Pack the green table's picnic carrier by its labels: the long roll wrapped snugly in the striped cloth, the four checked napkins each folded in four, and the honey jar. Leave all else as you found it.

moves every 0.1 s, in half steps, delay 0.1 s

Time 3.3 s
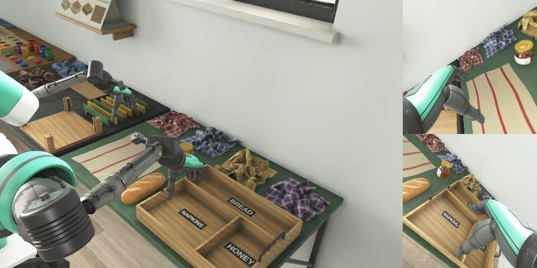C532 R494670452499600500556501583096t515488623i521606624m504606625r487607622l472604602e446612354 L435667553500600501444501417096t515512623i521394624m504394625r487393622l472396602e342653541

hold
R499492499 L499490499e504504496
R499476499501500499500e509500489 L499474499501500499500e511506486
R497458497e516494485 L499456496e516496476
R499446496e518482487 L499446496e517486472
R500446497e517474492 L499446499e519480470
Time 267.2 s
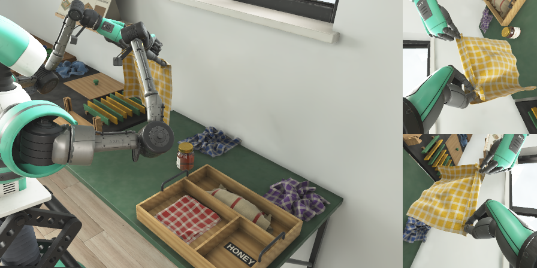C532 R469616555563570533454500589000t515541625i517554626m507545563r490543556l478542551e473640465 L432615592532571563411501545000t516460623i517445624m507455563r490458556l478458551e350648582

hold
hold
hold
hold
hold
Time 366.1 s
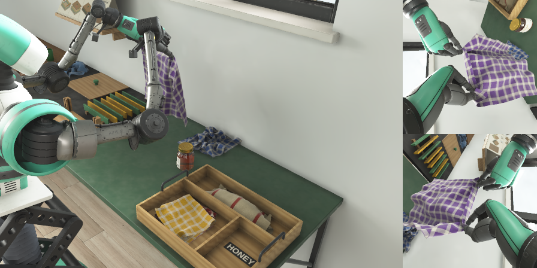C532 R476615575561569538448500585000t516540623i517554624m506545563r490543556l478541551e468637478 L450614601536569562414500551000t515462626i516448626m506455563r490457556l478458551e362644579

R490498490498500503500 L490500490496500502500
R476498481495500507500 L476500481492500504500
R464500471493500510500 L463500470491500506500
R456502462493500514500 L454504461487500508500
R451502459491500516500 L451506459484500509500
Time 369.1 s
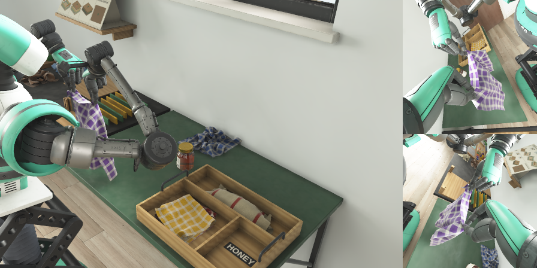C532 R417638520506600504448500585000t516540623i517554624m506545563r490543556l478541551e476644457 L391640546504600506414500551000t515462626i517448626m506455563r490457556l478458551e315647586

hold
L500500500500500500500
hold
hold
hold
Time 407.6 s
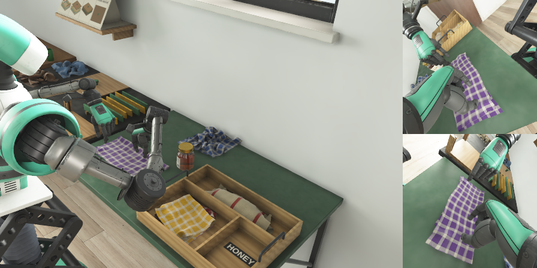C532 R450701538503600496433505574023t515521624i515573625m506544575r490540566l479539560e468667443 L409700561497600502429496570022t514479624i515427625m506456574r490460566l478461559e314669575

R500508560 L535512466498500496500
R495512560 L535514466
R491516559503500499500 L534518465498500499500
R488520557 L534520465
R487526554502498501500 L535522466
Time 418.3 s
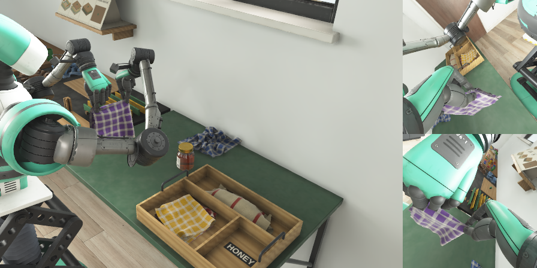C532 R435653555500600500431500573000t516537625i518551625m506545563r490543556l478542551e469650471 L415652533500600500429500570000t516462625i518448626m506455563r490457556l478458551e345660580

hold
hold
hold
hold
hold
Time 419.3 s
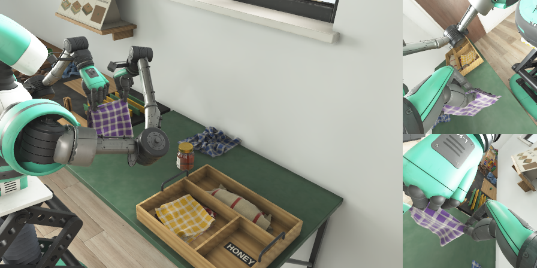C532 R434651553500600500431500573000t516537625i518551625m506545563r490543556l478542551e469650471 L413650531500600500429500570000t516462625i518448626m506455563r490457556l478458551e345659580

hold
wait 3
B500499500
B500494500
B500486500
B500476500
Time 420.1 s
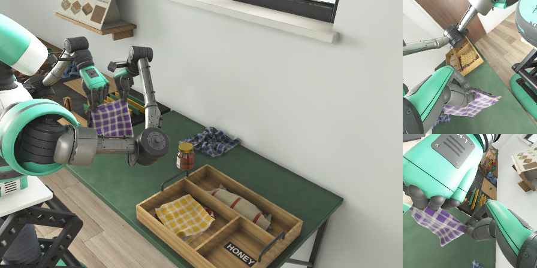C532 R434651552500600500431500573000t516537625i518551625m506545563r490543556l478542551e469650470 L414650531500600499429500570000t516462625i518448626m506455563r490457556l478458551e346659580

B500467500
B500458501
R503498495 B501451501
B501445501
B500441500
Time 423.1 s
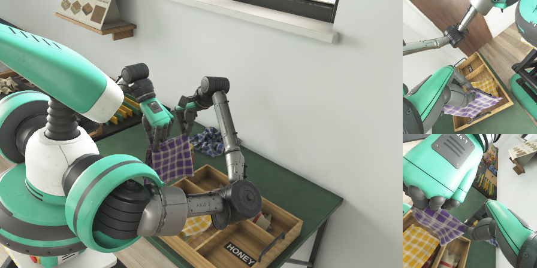C532 R493651495500600500431500572000t516537625i518551625m506545563r490543556l478542551e529650413 L473650473500600500429500570000t516462625i518448626m506455563r490457556l478458551e404659522

hold
hold
hold
hold
hold
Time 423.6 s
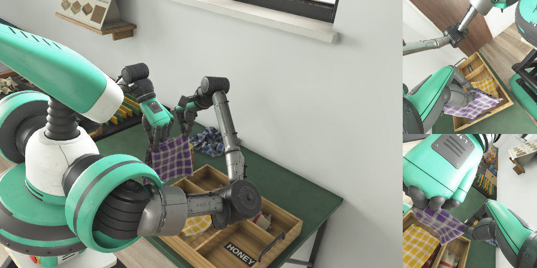C532 R493651495500600500431500572000t516537625i518551625m506545563r490543556l478542551e529650413 L473650473500600500429500570000t516462625i518448626m506455563r490457556l478458551e404659522

hold
hold
hold
hold
hold
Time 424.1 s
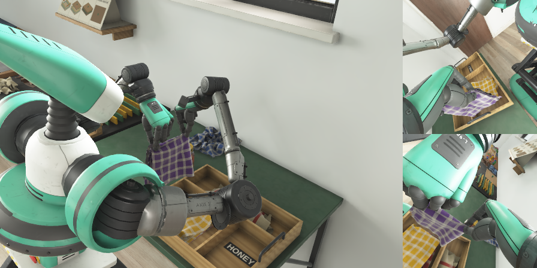C532 R493651495500600500431500572000t516537625i518551625m506545563r490543556l478542551e529650413 L473650473500600500429500570000t516462625i518448626m506455563r490457556l478458551e404659522

hold
hold
hold
hold
R517432483 L519432484
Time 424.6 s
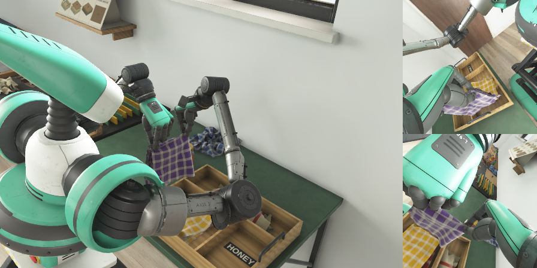C532 R493651495500600500431500572000t516537625i518551625m506545563r490543556l478542551e529650413 L473650473500600500429500570000t516462625i518448626m506455563r490457556l478458551e404659522

R528386471 L529386472e577406512
R510466490 L508466489e507454515
R483572515 L481570514
R492524509 L492524509
R514428488 L515430489
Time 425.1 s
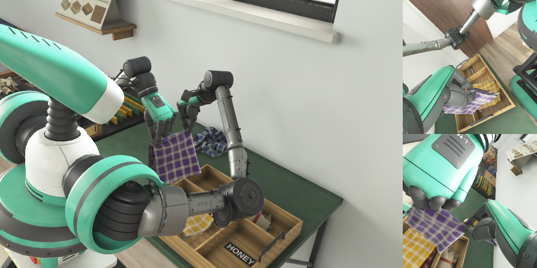C532 R494647493500600500431500572000t516537625i518551625m506545563r490543556l478542551e529647413 L474646471499600500429499570000t516462625i518448626m506455563r490457556l478458551e407652524

R507476493 L506476492
R483584515 L482582512
R475594522 L475592522
R484538516 L484538516
hold
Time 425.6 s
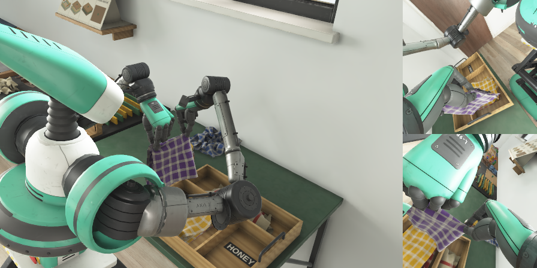C532 R494650494500600500431500572000t516537625i518551625m506545563r490543556l478542551e528650413 L473649472499600500429500570000t516462625i518448626m506455563r490457556l478458551e403656523

hold
hold
hold
hold
hold
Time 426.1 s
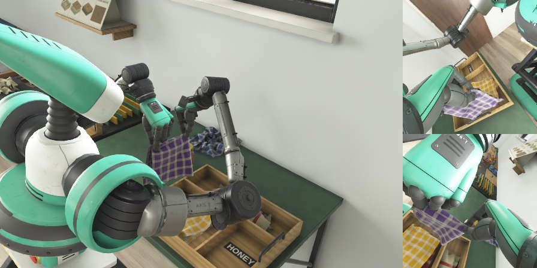C532 R493651495500600500431500572000t516537625i518551625m506545563r490543556l478542551e528650413 L473650473500600500429500570000t516462625i518448626m506455563r490457556l478458551e402656523

hold
hold
hold
hold
hold
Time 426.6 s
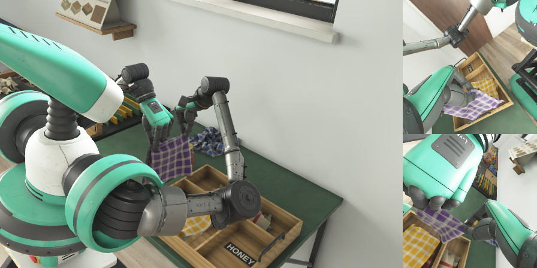C532 R493651495500600500431500572000t516537625i518551625m506545563r490543556l478542551e528650413 L473650473500600500429500570000t516462625i518448626m506455563r490457556l478458551e402656523

hold
hold
hold
hold
hold
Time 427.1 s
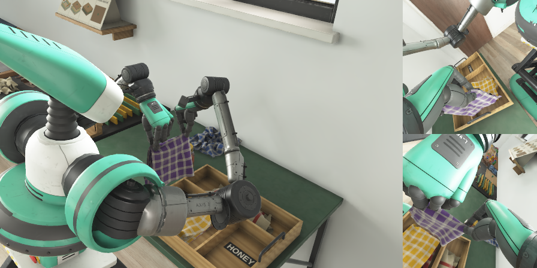C532 R493651495500600500431500572000t516537625i518551625m506545563r490543556l478542551e528650413 L473650473500600500429500570000t516462625i518448626m506455563r490457556l478458551e402656523

hold
hold
hold
hold
hold
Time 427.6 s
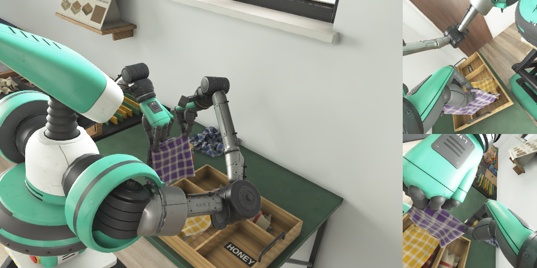C532 R493651495500600500431500572000t516537625i518551625m506545563r490543556l478542551e528650413 L473650473500600500429500570000t516462625i518448626m506455563r490457556l478458551e402656523

hold
hold
hold
R496500499 L496500499
R492500502 L492500502
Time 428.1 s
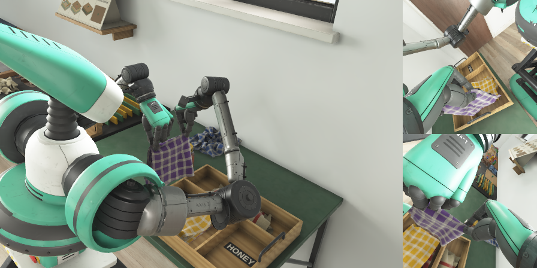C532 R493651495500600500431500572000t516537625i518551625m506545563r490543556l478542551e528650413 L473650473500600500429500570000t516462625i518448626m506455563r490457556l478458551e402656523

R487500505 L488500504
R484500506 L484500506
R481500506 L481500506
R481502506 L479502505
R482502505 L482504505
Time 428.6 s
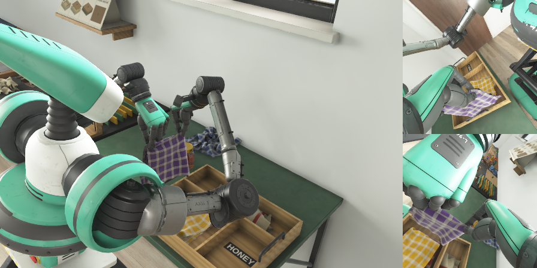C532 R489651496500600500431500572000t516537625i518551625m506545563r490543556l478542551e527650415 L469650474500600500429500570000t516462625i518448626m506455563r490457556l478458551e399656524

R482504505 L482504505
R484508506 L484506506
R487510505 L487510505
R491514503 L492514502
R497516501 L497516501
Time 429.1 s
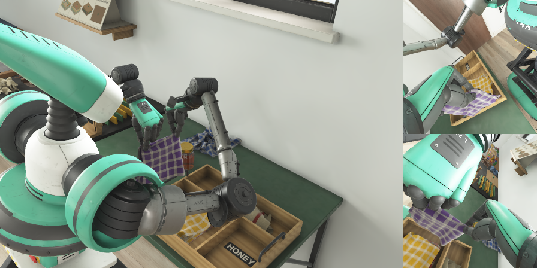C532 R485653498500600500431500572000t516537625i518551625m506545563r490543556l478542551e526651416 L465652476500600500429500570000t516462625i518448626m506455563r490457556l478458551e393658524

R500518500 L500518500
R500518500 L500518500
R500520500 L500518500
R500518500 L500520500
R500518500 L500520500
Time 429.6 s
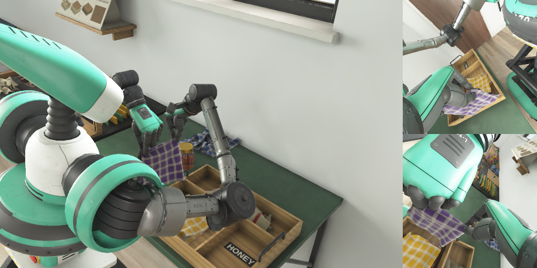C532 R485658498500600500431500572000t516537625i518551625m506545563r490543556l478542551e526654415 L465657476500600500429500570000t516462625i518448626m506455563r490457556l478458551e390660523

R500518500 L500518500501500498500
R502518501 L500518500
R502518501 L500516500
R502514501 L502514501
R500510500 L502510501
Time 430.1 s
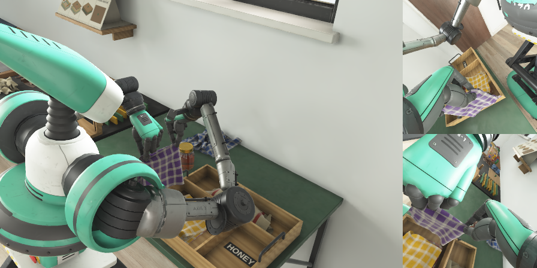C532 R485663498500600500431500572000t516537625i518551625m506545563r490543556l478542551e525656414 L465662476500600500429500570000t516462625i518448626m506455563r490457556l478458551e387662522

L500506500
R500502500
hold
hold
hold
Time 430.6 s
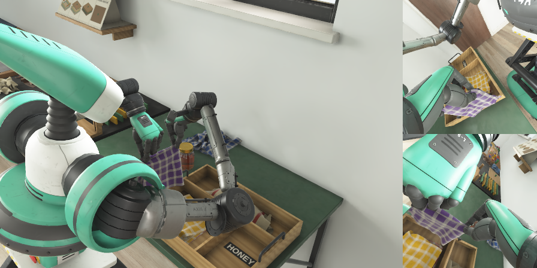C532 R485664498500600500431500572000t516537625i518551625m506545563r490543556l478542551e525657413 L465663476500600500429500570000t516462625i518448626m506455563r490457556l478458551e386662522

hold
hold
hold
hold
hold
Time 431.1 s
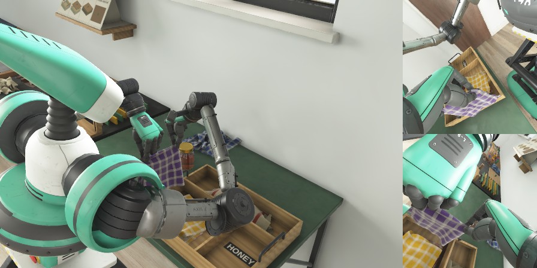C532 R485664498500600500431500572000t516537625i518551625m506545563r490543556l478542551e525657413 L465663476500600500429500570000t516462625i518448626m506455563r490457556l478458551e386662522

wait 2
R503500495 L502500497
R507500493 L506500495
R511500491500502500500 L511500491
R515500489 L515500489
R516502487 L515500489
R516502487 L515502489
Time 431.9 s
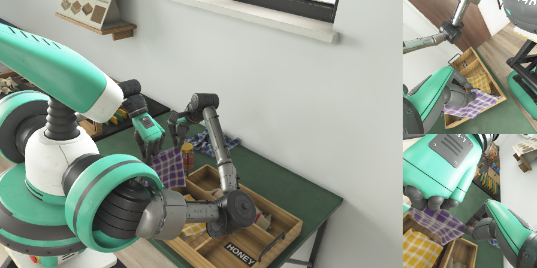C532 R488664496500600500432500573000t516537625i518551625m506545563r490543556l478542551e526657411 L467663474500600500429500570000t516462625i518448626m506455563r490457556l478458551e389663521

R515502489 L516502487499502502500
R515502489498500499500 L518502488
R518502488 L517502490500500500500
R518500491 L516502491
R517502493 L517502493
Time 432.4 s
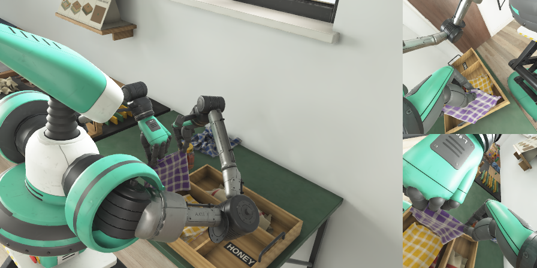C532 R492665493500600500432500573000t516537625i518551625m506545563r490543556l478542551e528658407 L472664471499600500429500571000t516462625i518448626m506455563r490457556l478458551e395663521

R519502494 L519502494
R521502495 L521502495
R521502495 L521502495
R519502496 L521500498
R519502496 L518500498
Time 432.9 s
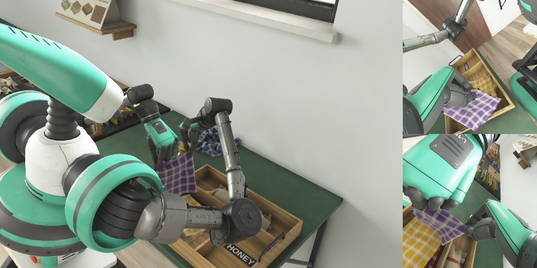C532 R497666492500600500432500573000t516537625i518551625m506545563r490543556l478542551e529658405 L477665470499600500429500571000t516462625i518448626m506455563r490457556l478458551e400663520

R516500499 L514502497
R511500498 L511502498
R506500499
hold
hold
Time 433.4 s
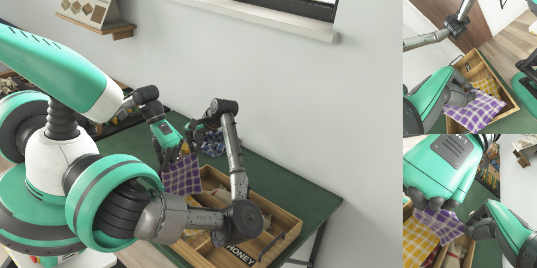C532 R501666491500600499432501573000t516537625i518551625m506545563r490543556l478542551e529658403 L480665469500600500429500571000t516462625i518448626m506455563r490457556l478458551e403663519

hold
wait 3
L499498502
hold
hold
hold
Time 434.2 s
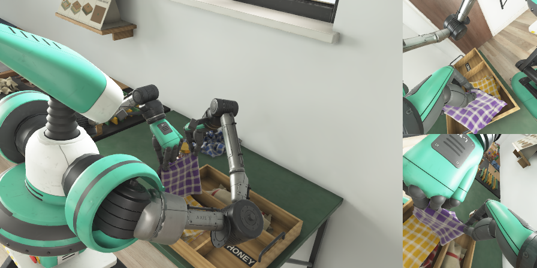C532 R501666491500600499432501573000t516537625i518551625m506545563r490543556l478542551e529658403 L480665470500600500429500571000t516462625i518448626m506455563r490457556l478458551e402663520

hold
hold
R503498502 L503500502
R508498506 L507500505
R513498509 L513500506
R516500511 L516500509
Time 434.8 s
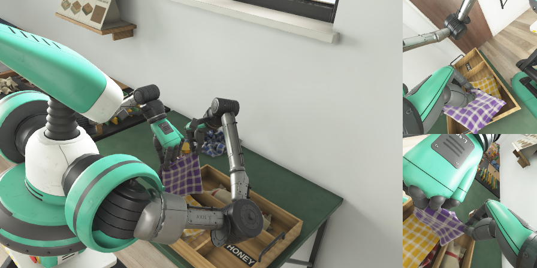C532 R502666492500600500432501573000t516537625i518551625m506545563r490543556l478542551e529657404 L481665470500600500429500571000t516462625i518448626m506455563r490457556l478458551e403663519

R516500511 L518500513
R516500511503500499500 L518500513
R516498511 L516500511
R518498513 L516500511
R518498513 L518498513
